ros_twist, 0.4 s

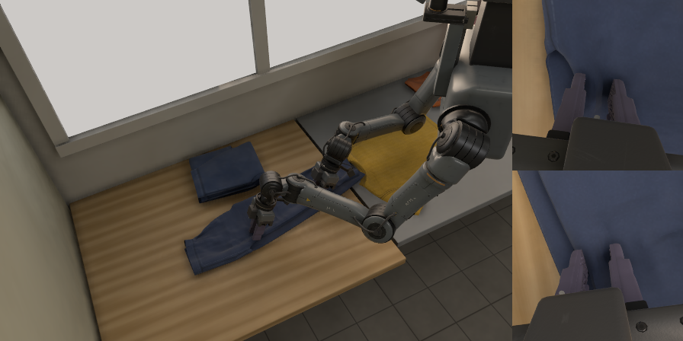R 453 164 24, 34 41 -85, 62 -77 -12, 26. L 608 362 23, 24 31 -92, 59 -80 -11, 26. Base. Camera 202 1236 1355, 27 -63 -73, -95 -30 -9

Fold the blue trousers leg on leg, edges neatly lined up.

right_twist: {linear: {x: 0.008, y: -0.011, z: -0.002}, angular: {x: 0.00, y: -0.01, z: 0.00}}
right_gripper: {position: 0.015}
left_twist: {linear: {x: 0.007, y: -0.010, z: -0.001}, angular: {x: -0.01, y: -0.01, z: 0.00}}
left_gripper: {position: 0.015}
cmd_vel: {linear: {x: 0.000, y: 0.000}, angular: {z: 0.000}}
